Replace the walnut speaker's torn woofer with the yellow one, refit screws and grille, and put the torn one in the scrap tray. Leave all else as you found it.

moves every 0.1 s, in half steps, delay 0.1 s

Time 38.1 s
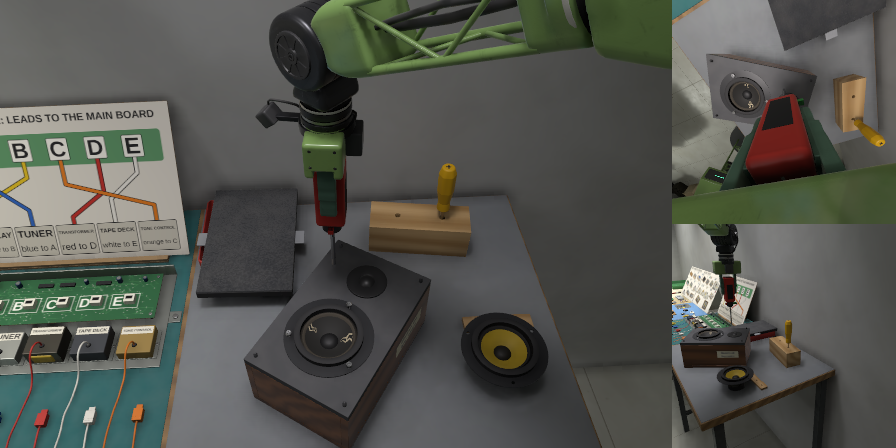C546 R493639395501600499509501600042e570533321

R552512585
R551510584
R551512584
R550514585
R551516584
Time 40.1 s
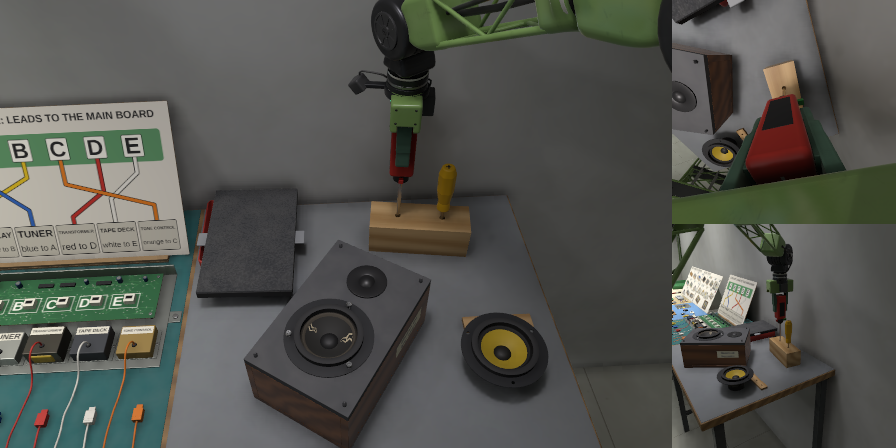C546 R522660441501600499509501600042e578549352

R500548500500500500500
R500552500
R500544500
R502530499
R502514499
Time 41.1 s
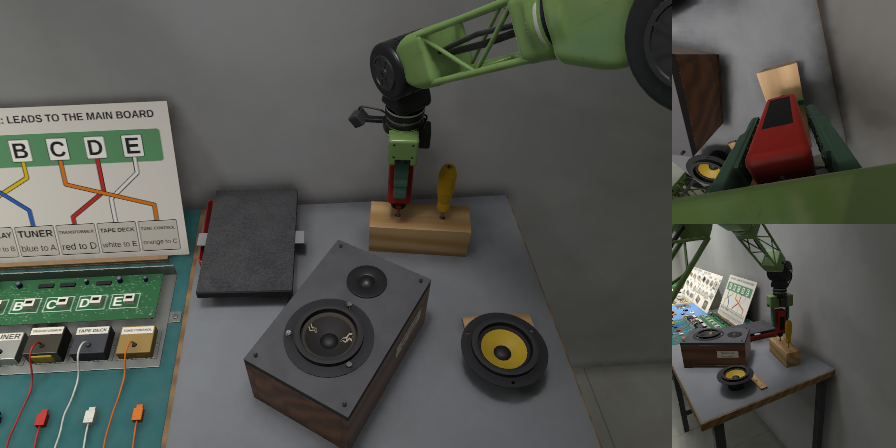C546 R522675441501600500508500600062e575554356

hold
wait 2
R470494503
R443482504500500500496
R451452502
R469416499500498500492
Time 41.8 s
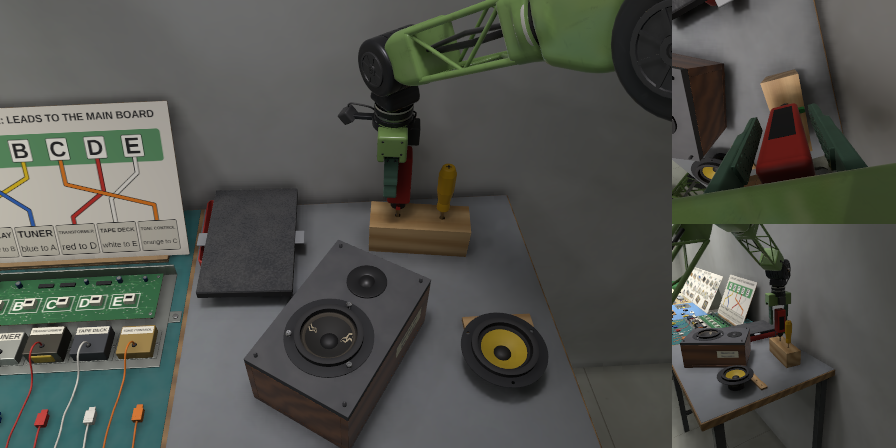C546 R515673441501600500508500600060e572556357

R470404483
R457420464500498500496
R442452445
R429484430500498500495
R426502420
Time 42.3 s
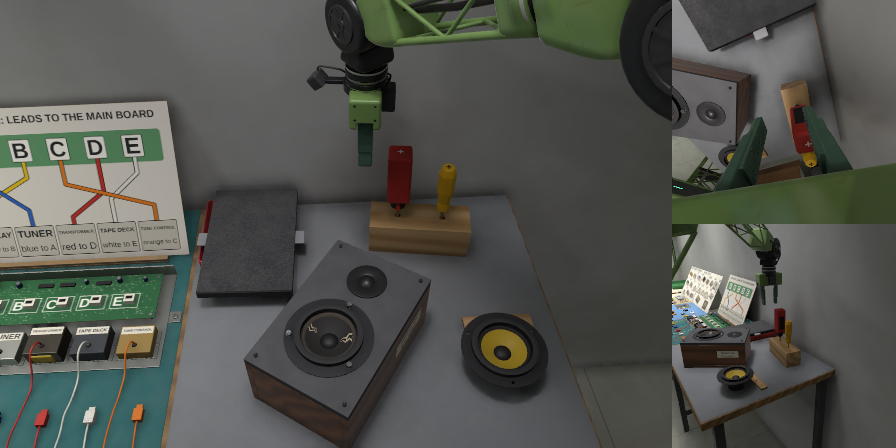C546 R504652434501600500507500600048e569550348

R432500414500498500495
R438498409
R441500407499498503495
R450500402
R458500400498498501496
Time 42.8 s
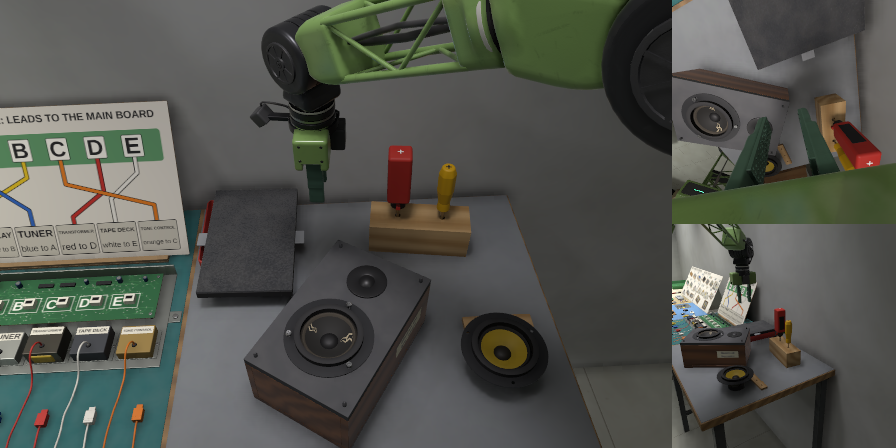C546 R485653410501600500505500600033e560546334

R463498397
R471500395500498500495
R479500393
R484504394498498501494
R489530410498496501500
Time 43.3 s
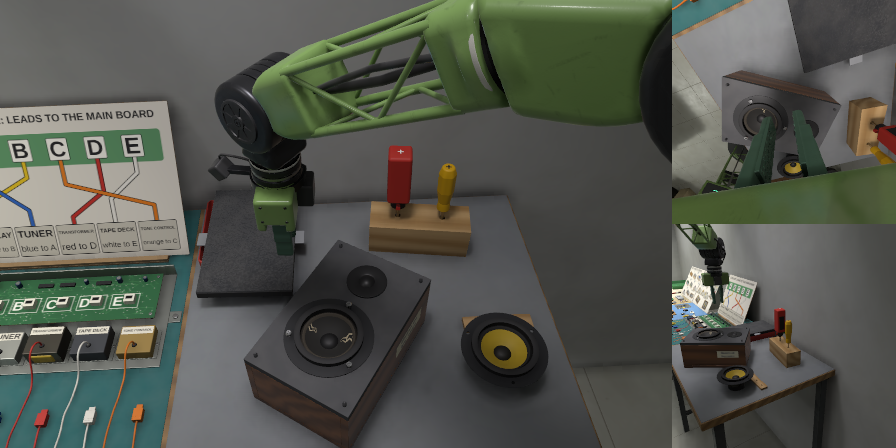C546 R476653381500600501503499600024e557538317

R494560428500498500496
R496588461500498500500
R499596487
R500584500
R500558500
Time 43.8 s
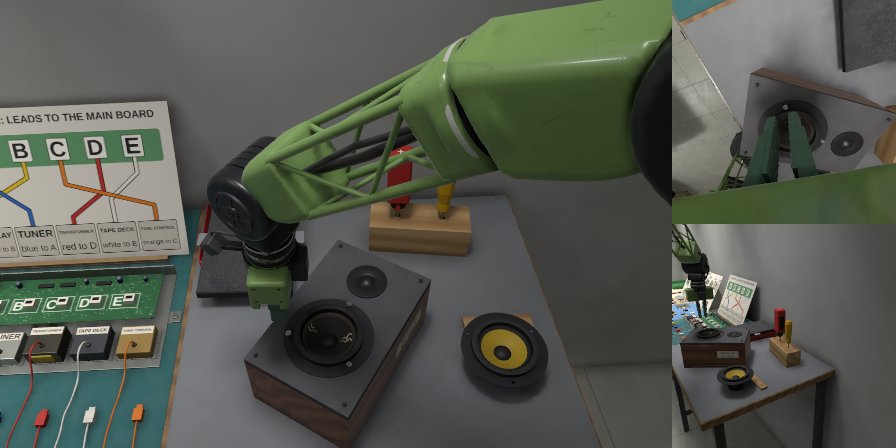C546 R474671365500600501501499600014e552540313

R500530500
hold
hold
hold
hold
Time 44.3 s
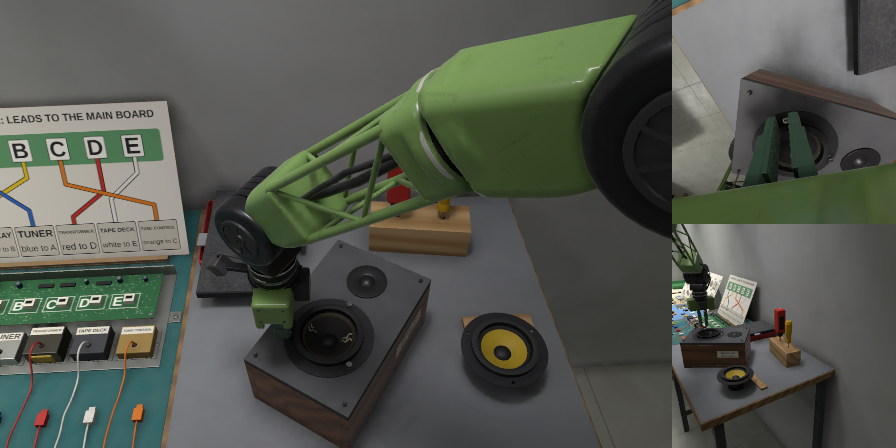C546 R474679365500600500501500600014e549543315

R501518502
R503532501497500499500
R501526502
R500506500
hold
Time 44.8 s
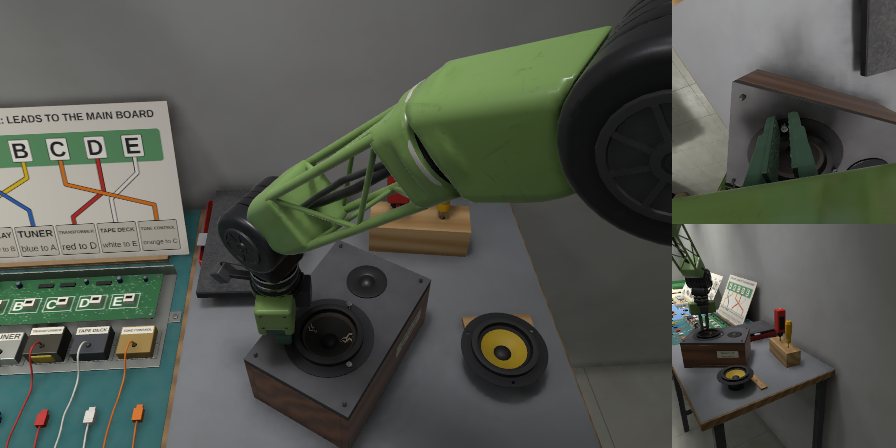C546 R474684366500600499501501600014e547545317

R500500500500498500486
R500500500
hold
hold
hold
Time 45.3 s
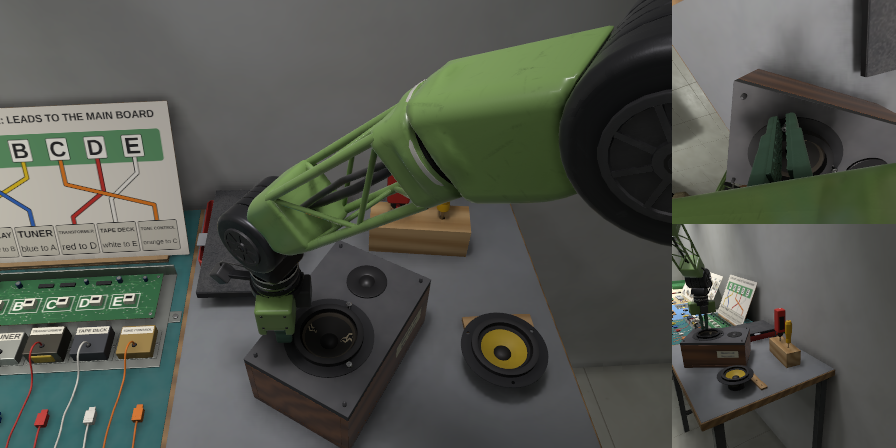C546 R474683365500600499500501600008e547545316

hold
R505472502
R515446503500496500500
R552450512501490502500
R585474521500486500500
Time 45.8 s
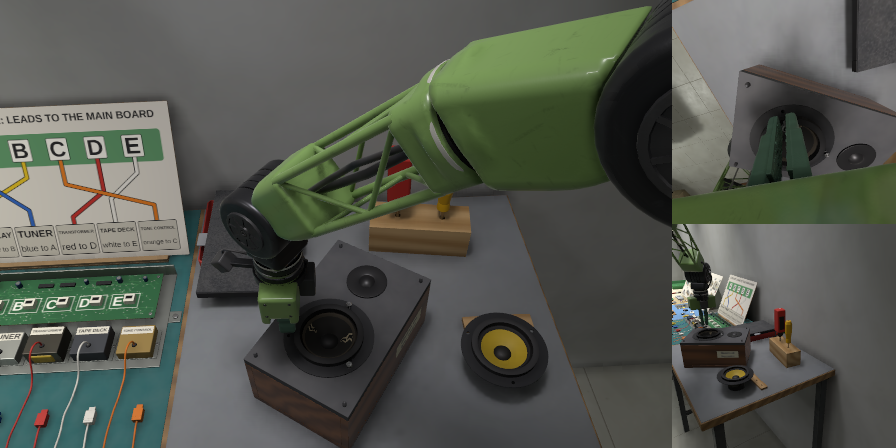C546 R477676366500600500498500600008e550542315

R604486527499484498500
R606490526499486498500
R606496526502486499500
R606496526502486499500
R606498526499486498500
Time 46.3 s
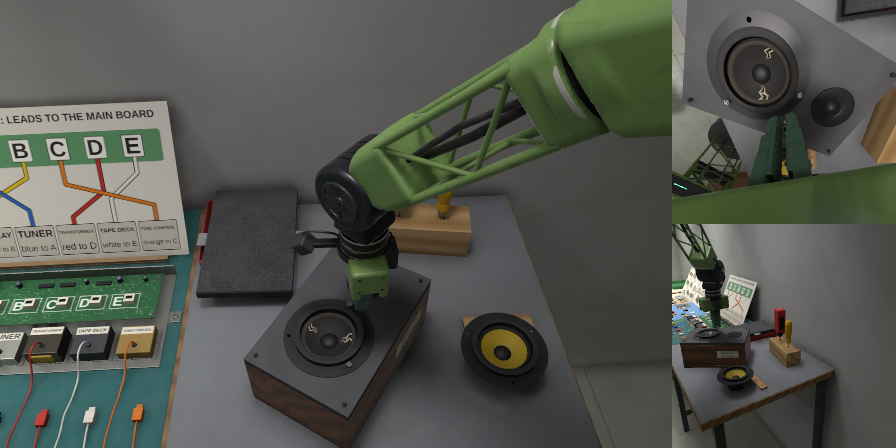C546 R506673373500600500483500599008e568532316

R606500526499486498500
R604502527500486500500
R606502526500486500500
R606508526501486497500
R603514525501486497500
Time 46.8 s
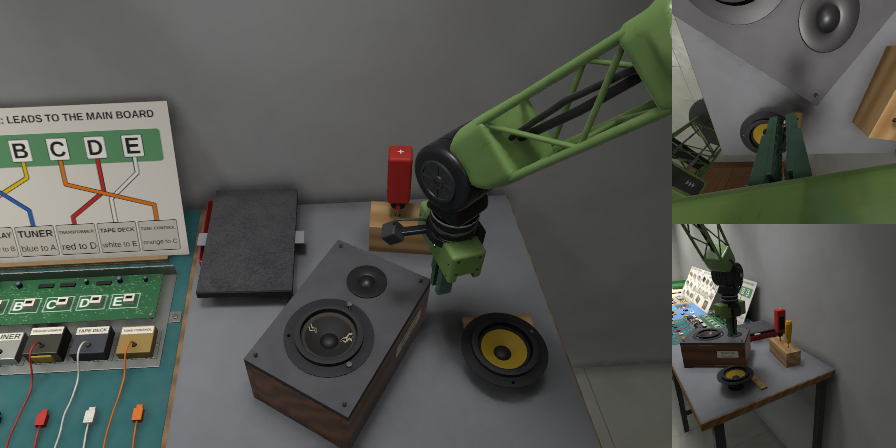C546 R535673380499600500470500595008e584526319

R601524526500484500500
R600532527500482500500
R593546523501482497500
R584560519501482497500
R567578518500482500500
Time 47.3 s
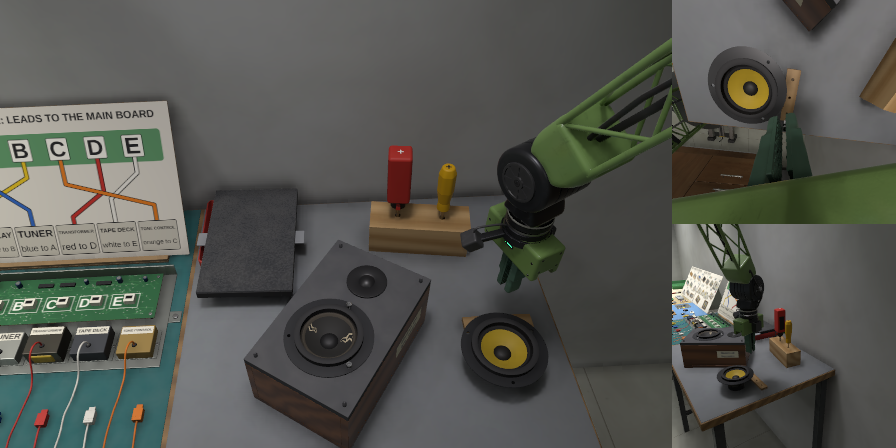C546 R562683387500600500455500589008e596525327

R549586514500484500500
R527578508499486498500
R511558503502490499500
R504532500
hold
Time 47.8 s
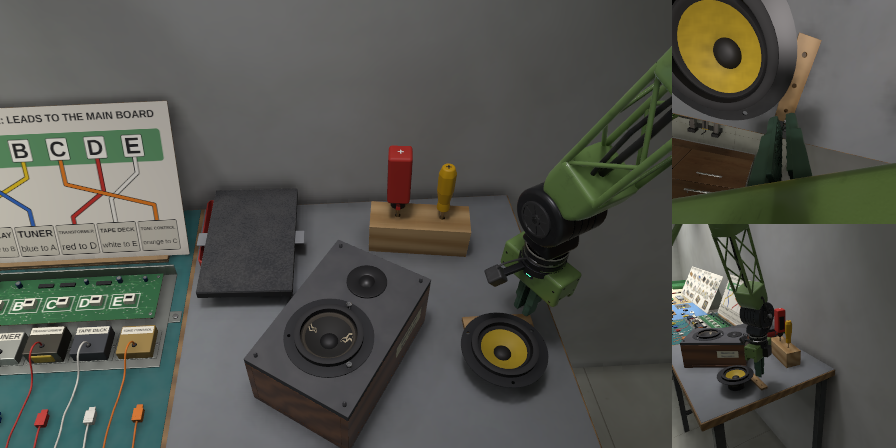C546 R572702389501600500444500583008e595535343

R500498500500500500500
hold
R498502501
R498516501
R499532503
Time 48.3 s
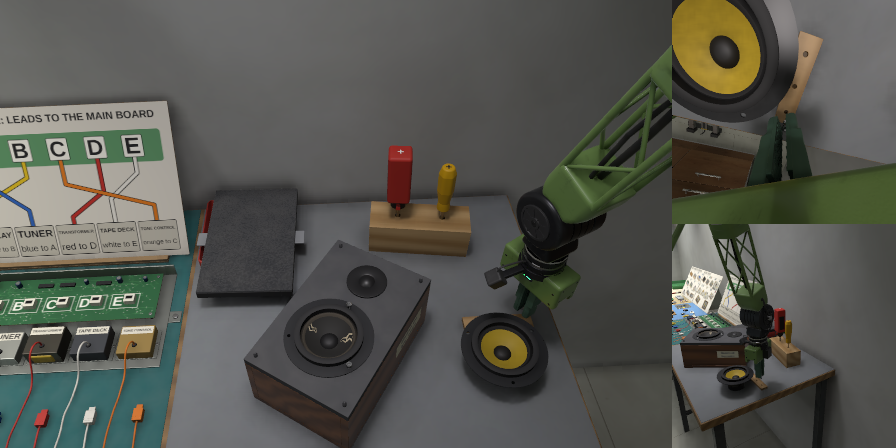C546 R572703389500600500444500583008e595536344

R499534503497500499500
R498526501
R498520501
R500516500
hold
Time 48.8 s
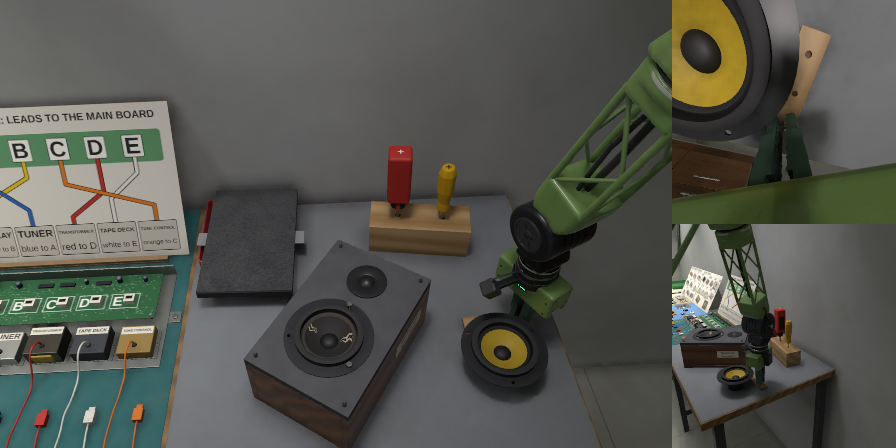C546 R572711390501600499444501583008e592541350

hold
hold
R500500500500500500510
R500500500500500500505
hold
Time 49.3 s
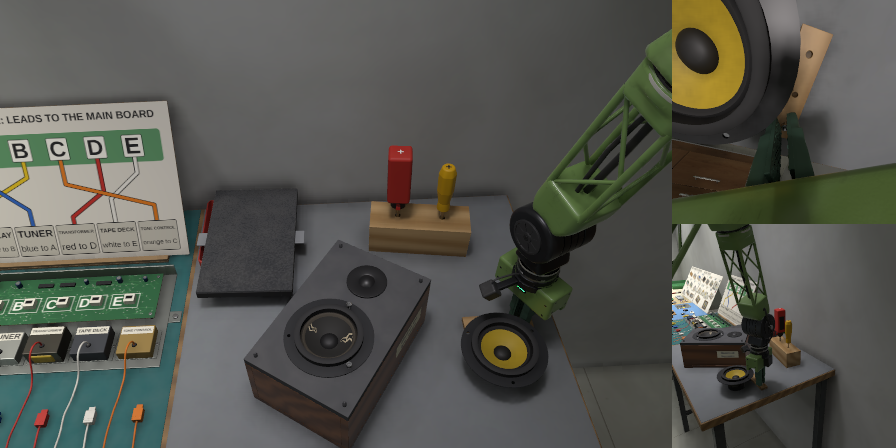C546 R572711390501600499444501583014e591541350

hold
R500486500500498500500
R500460500500492500500
R496432497500482500500
R491412496500470500500
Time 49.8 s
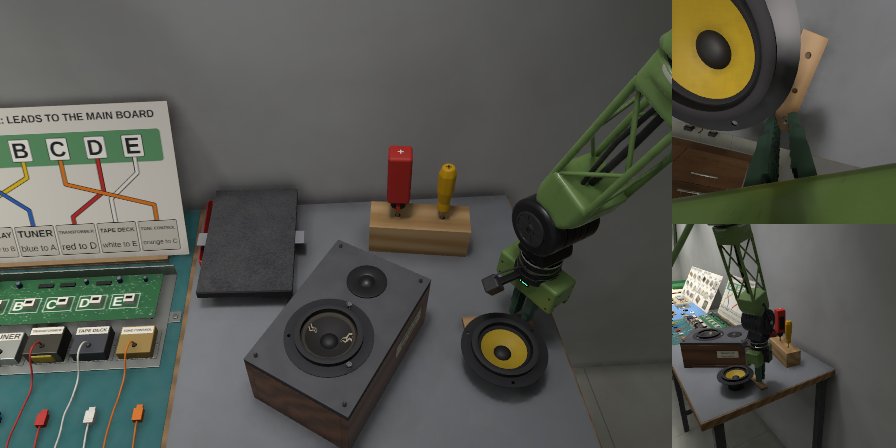C546 R572705389501600499440501580013e593539347

R481404490500460500500
R469408481500454500500
R451420474498450501500
R439432468498450501500
R427446463500452500500
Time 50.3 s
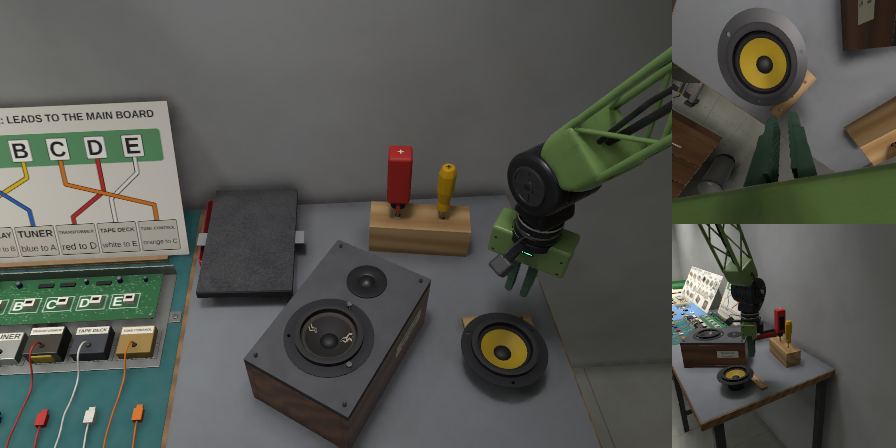C546 R563681385501600499413501549013e598525328

R418460456500454500500
R413472455499456503500
R412484453499458503500
R412492453500460500500
R409498452500464500500
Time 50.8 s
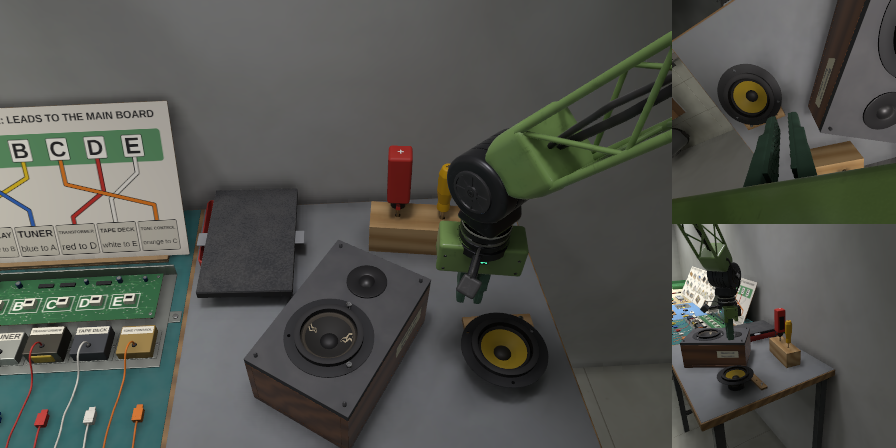C546 R539672373500600500400500508013e590522315

R409500452498464501500
R410500454498464501500
R410500454499464503500
R411502451499464503500
R412504453500464500500
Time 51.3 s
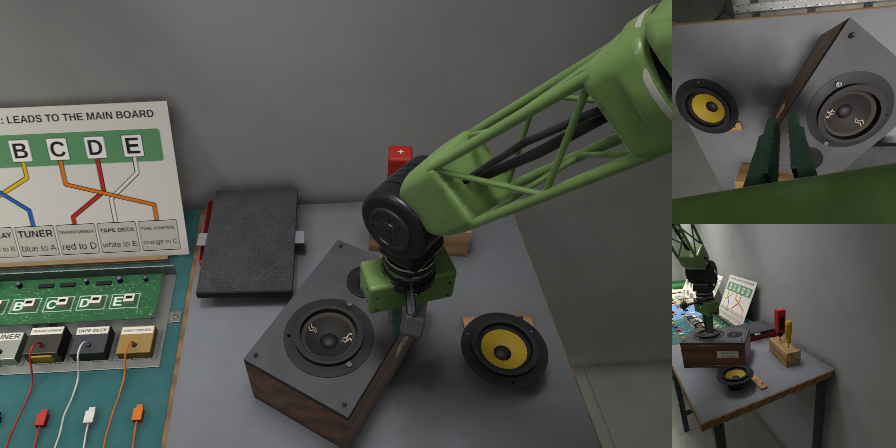C546 R514672359500600500404500472013e576525309

R416508456500464500500
R438518466499472503500
R472534486499486503500
R495534498
R500518500500500500500
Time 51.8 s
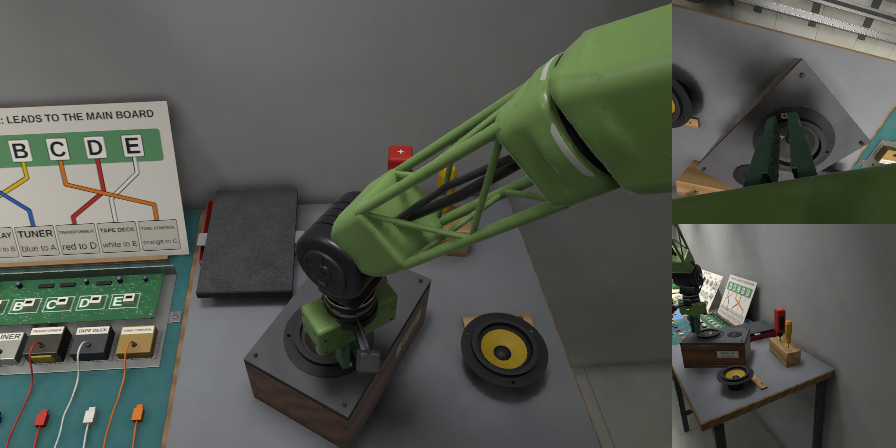C546 R498677351500600500413500450013e564530306

hold
hold
hold
R502518499
R503532498
R502524499
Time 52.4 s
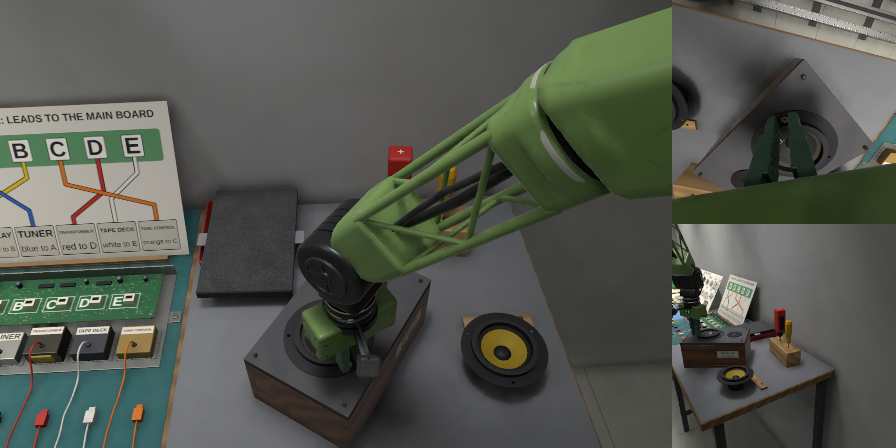C546 R498680351500600500413500450013e562531307

R502506499
hold
R498500501500500500487
hold
R500500500
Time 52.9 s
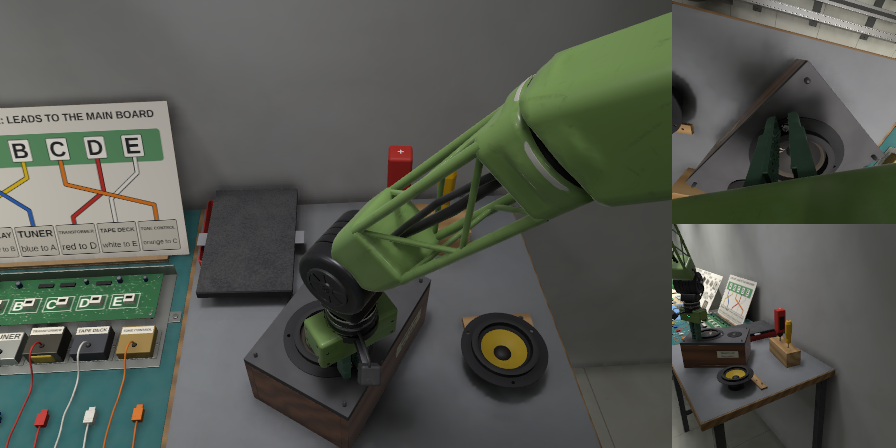C546 R499683351500600500413500451012e561532308

hold
hold
hold
R504476503500494500500
R510456506500484500500
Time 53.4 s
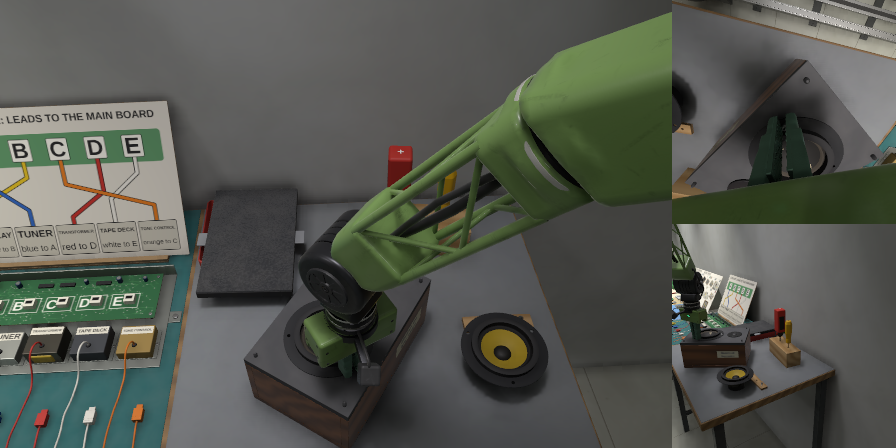C546 R498683351500600500413500450008e561532308

R534462520501466502500
R557484537500450500500
R571494545500444500500
R573496544500442500500
R573498544502442499500
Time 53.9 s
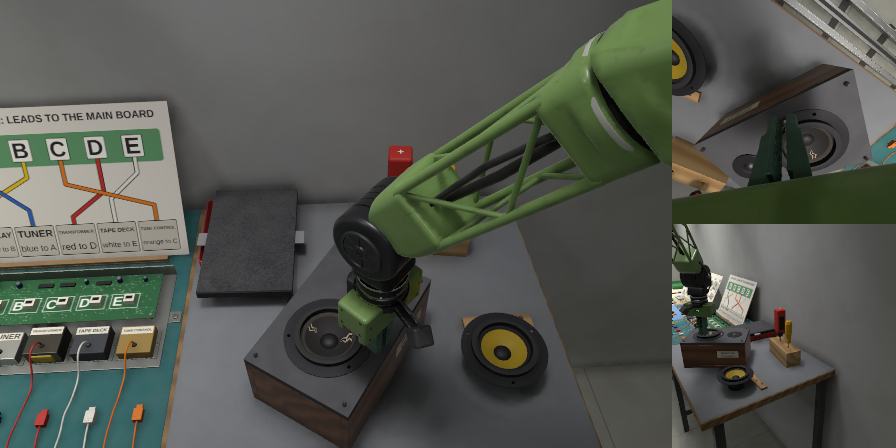C546 R510676358499600500436499423008e571527309

R574498546502444499500
R575498545502444499500
R575500548501442497500
R572502547499442498500
R571506545500442500500
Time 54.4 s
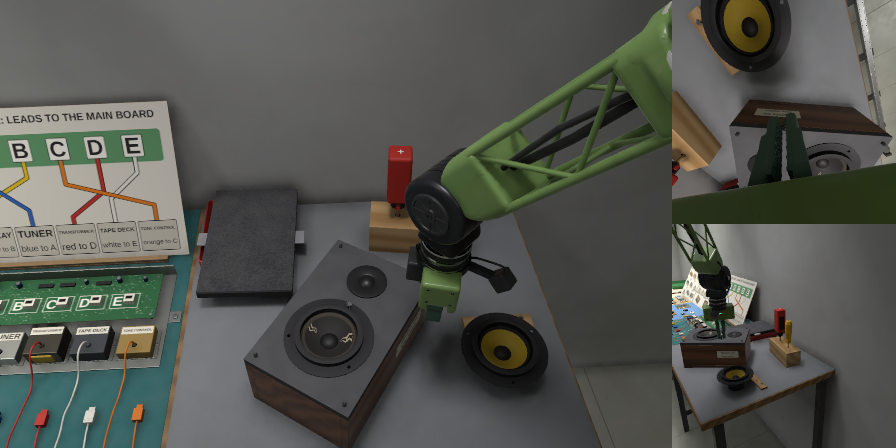C546 R531675371500600500487500401008e582525315

R569510542502442499500
R565514539502444499500
R560520538500444500500
R554524534500442500500
R549530530502442499500
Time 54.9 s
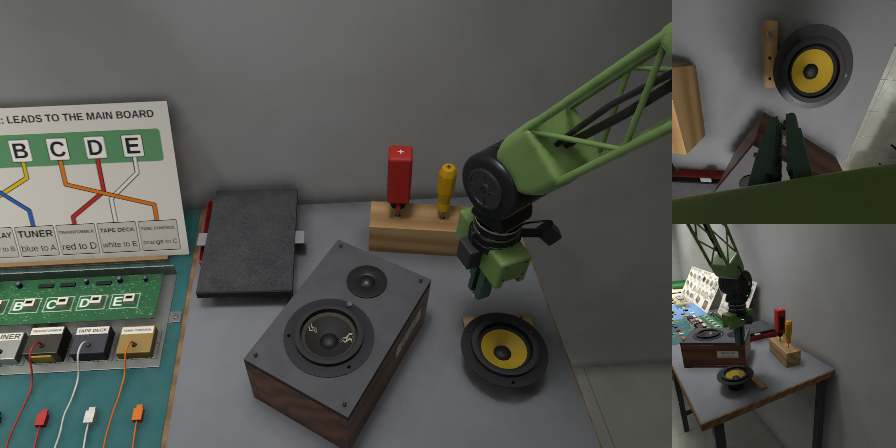C546 R549679382499600500541500409008e591525323

R545536527502442499500
R539542524502444499500
R532550521502444499500
R525556516500444500500
R518560513500446500500
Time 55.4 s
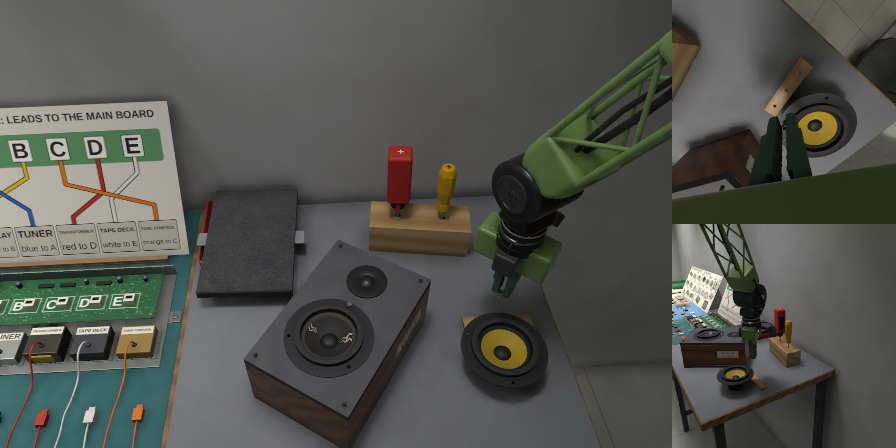C546 R561690389500600500583500444008e593530334

R510556506502456499500
R504544503502468499500
R501524502500482500500
hold
hold
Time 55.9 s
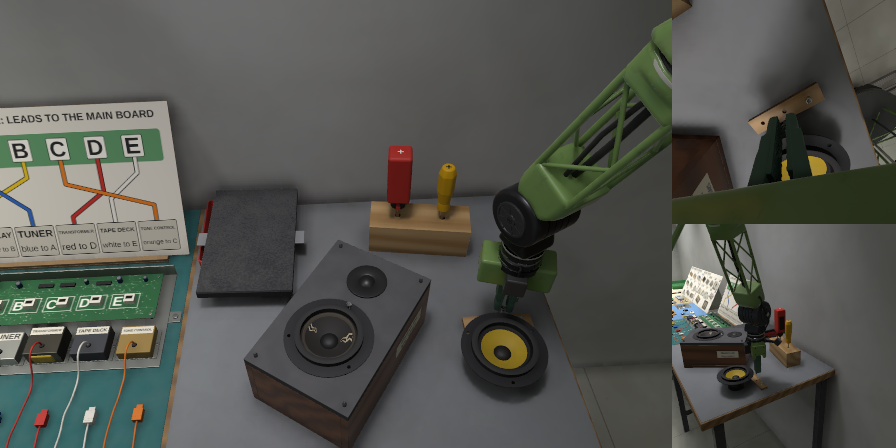C546 R564703391500600500597500478008e590537344

hold
R500518500
R497532499
R498534501
R500524500
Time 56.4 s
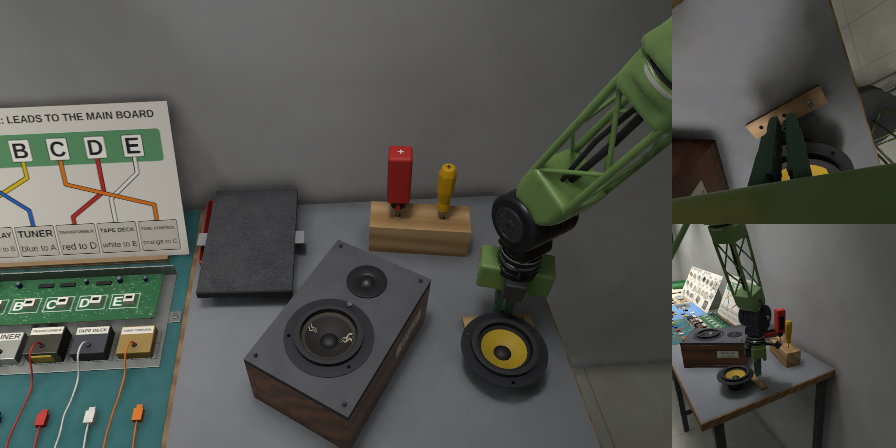C546 R563706391500600500597500478008e589539346

R500518500
R500514500
R500508500
hold
hold
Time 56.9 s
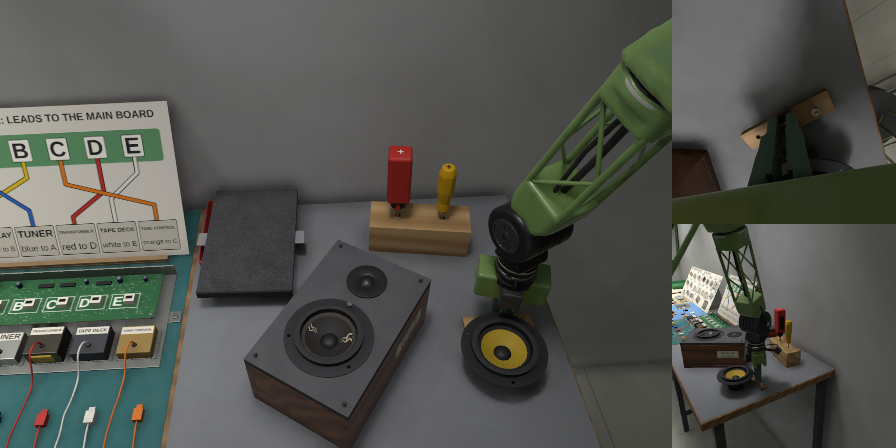C546 R563711391500600500597500478008e587542349

R500500500500500500510
R500500500500500500505
hold
hold
R500484500
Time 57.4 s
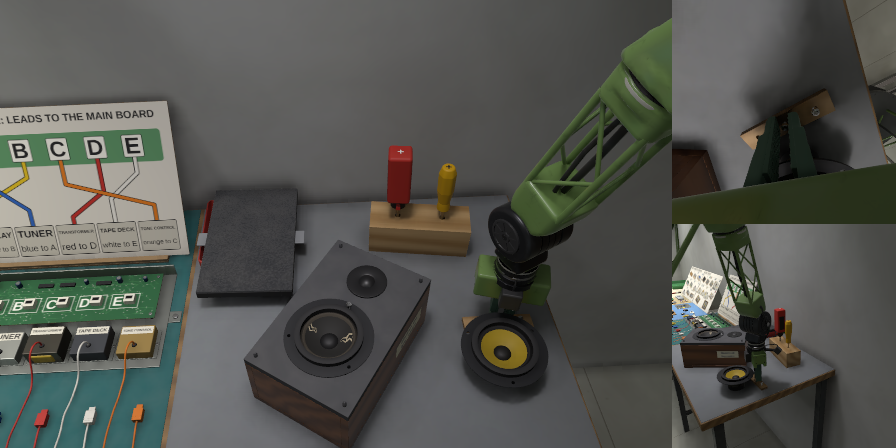C546 R563711391500600500597500478013e587542349

R500454500500502500500
R497424499500506500500
R489406497500508500500
R476398495500510500500
R462400494500512500500
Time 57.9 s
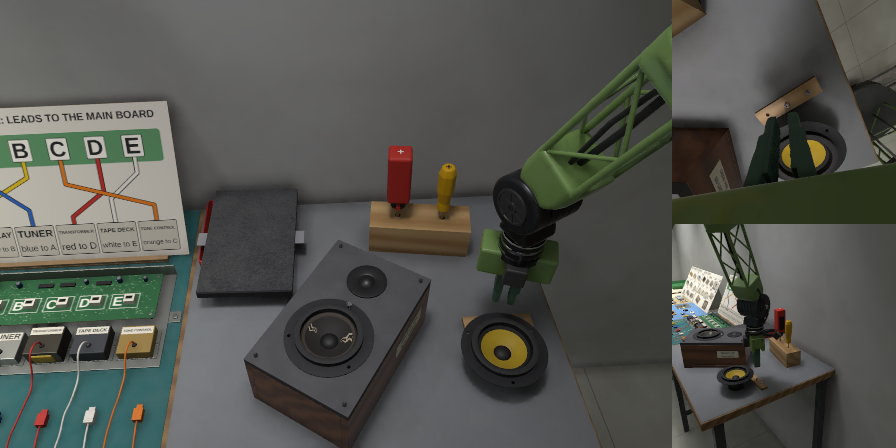C546 R562693391500600501596500473013e592534339

R441414489500512500500
R423430486500512500500
R411448484497512499500
R401468482498512501500
R394484482500510500500
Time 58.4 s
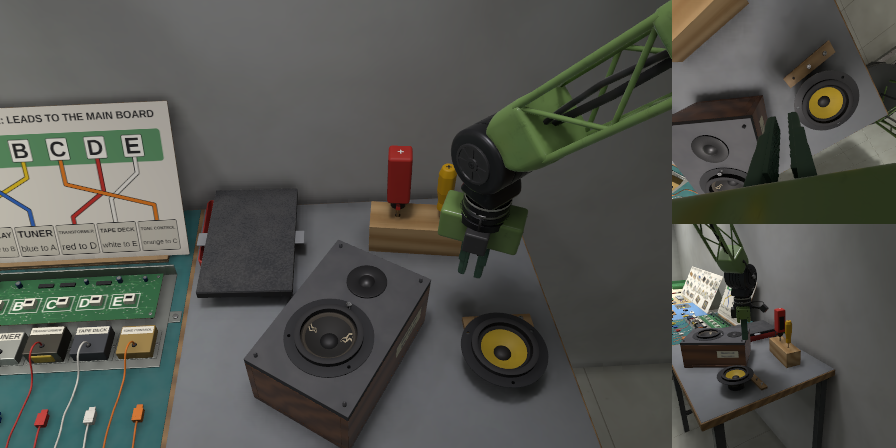C546 R542673387500600500592500462013e590526324

R393494480500508500500
R393500480498510501500
R393502480498510501500
R394502482501508502500
R395506481501510502500
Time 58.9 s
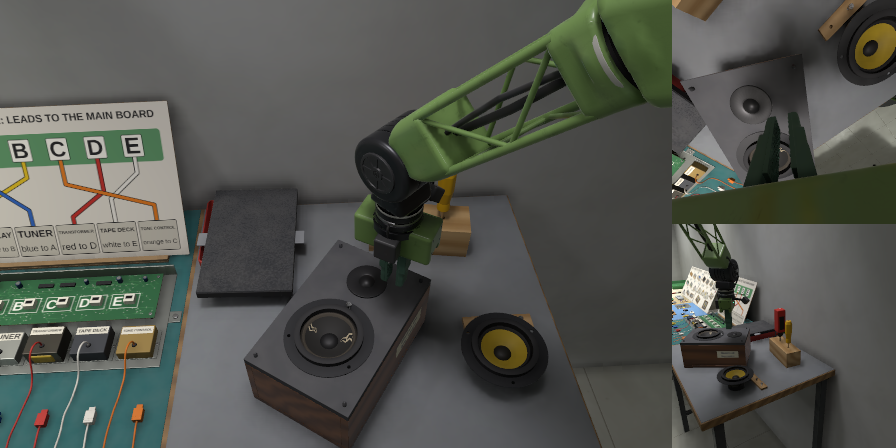C546 R512672382501600500588499453013e574531321

R422518484
R464540493500504500500
R493538499
R500518500
hold
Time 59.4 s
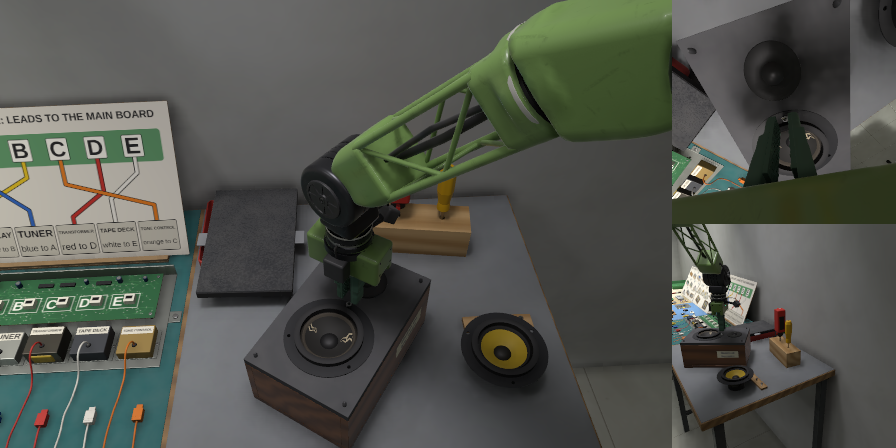C546 R499679379501600500586499449013e562538322

hold
hold
R501520502
R501534502499498503500
R499526503
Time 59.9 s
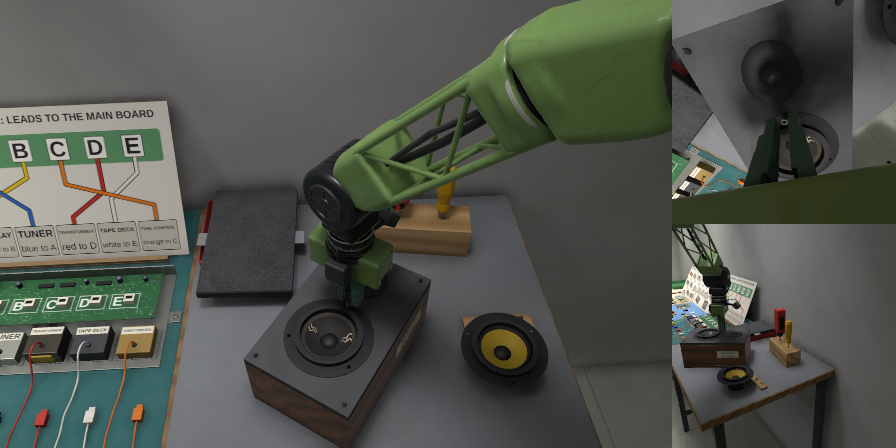C546 R499681380500600500586500449013e562538323

hold
hold
R500502500500500500487
hold
hold
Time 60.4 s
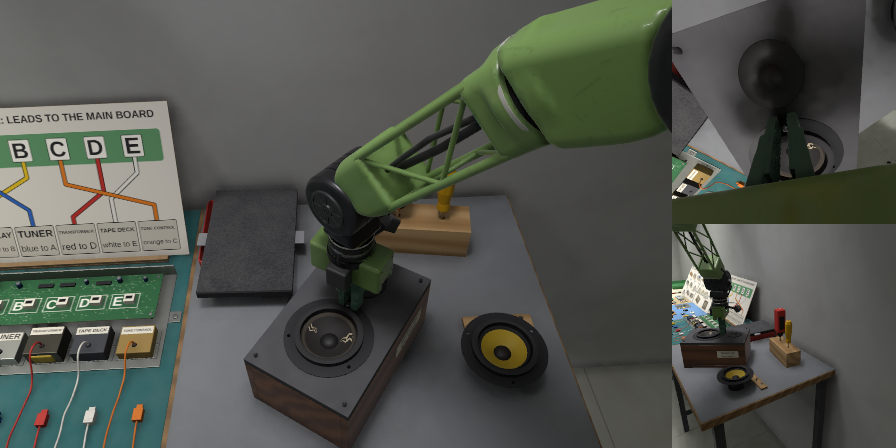C546 R499683380499600500586501450009e561540324

hold
hold
hold
R503476501500496500500
R513454502500492500500
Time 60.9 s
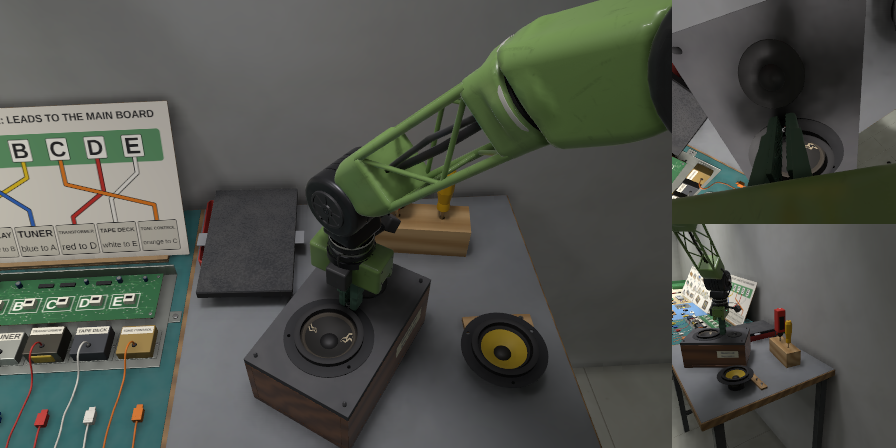C546 R499683380499600500587500450008e561540324

R546460509500484500500
R579482518500476500500
R595494523500474500500
R598494519499472498500
R598500519499472498500
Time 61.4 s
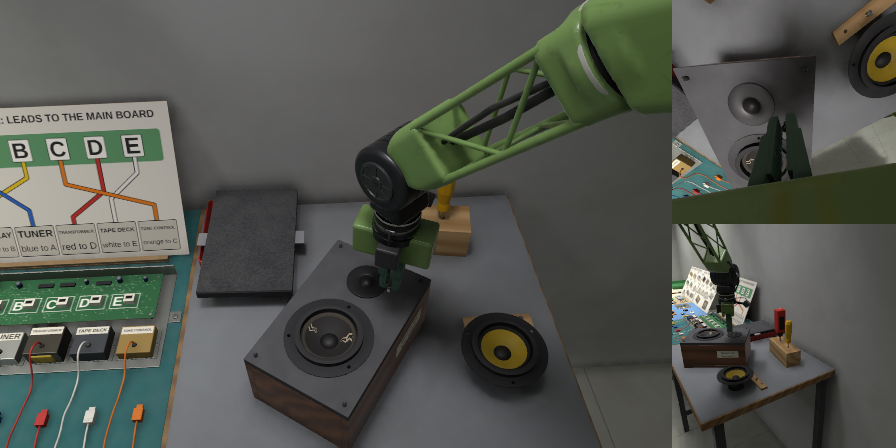C546 R517676383499600500595501468008e573533323

R596504520502472499500
R593514519502472499500
R590528518499468498500
R581546519499466498500
R568562515500464500500
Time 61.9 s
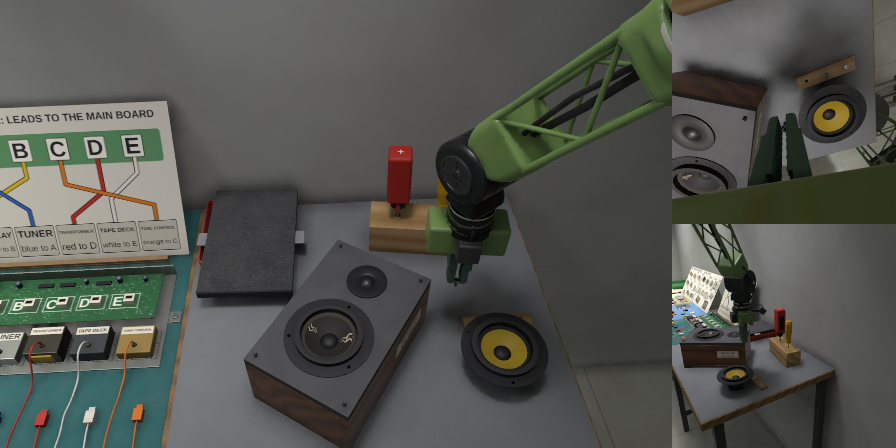C546 R542680388499600499600501497008e586529327

R549578509500466500500
R533584507502470499500
R515572503502476499500
R505552502500484500500
R503528501500492500500
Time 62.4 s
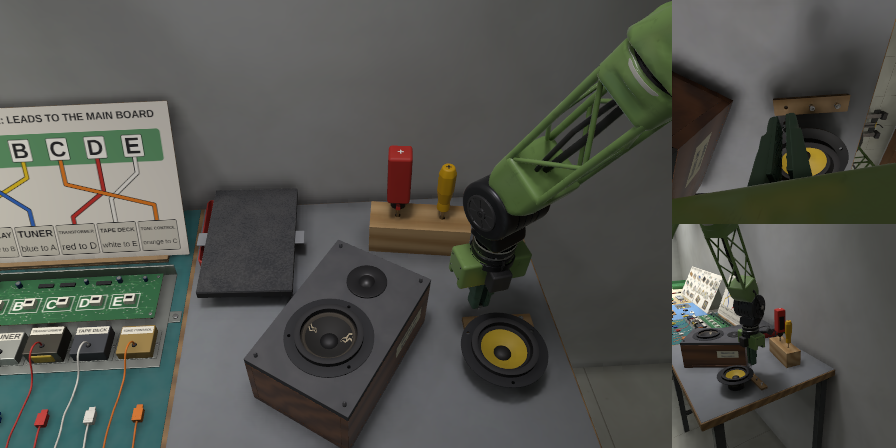C546 R552700390500600499597500525008e585537340

hold
hold
hold
R498518501
R498534501
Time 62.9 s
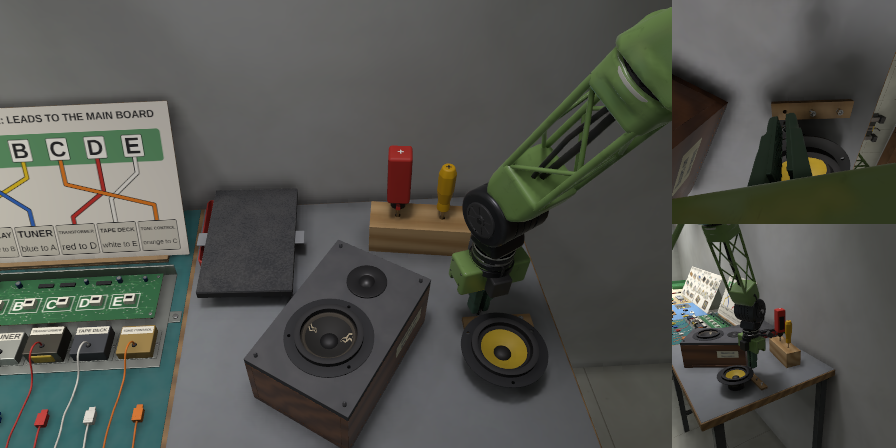C546 R553703391500600499596500527008e584539343

R498536501
R500526500
R500518500
R500516500
R500508500
